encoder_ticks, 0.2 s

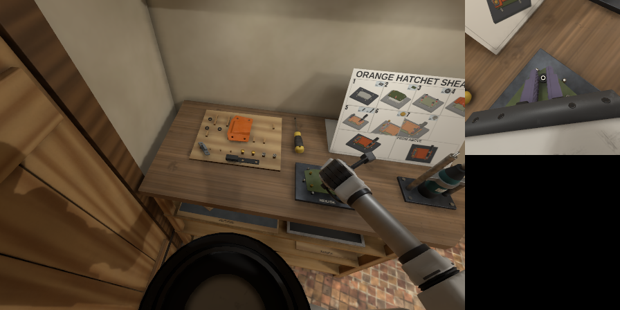R joints 111 81 -108 123 -151 69 83, 582 -412 40, 39 -57 -72, -83 -56 0, 15. Torso joints 658. Base. Camera 243 -6 642, 61 -5 -79, -9 -100 0
3309,2975,821,3445,330,2837,2991,15,658,0,0,2048

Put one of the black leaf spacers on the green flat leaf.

3304,2966,812,3431,319,2829,2991,0,657,0,0,2048
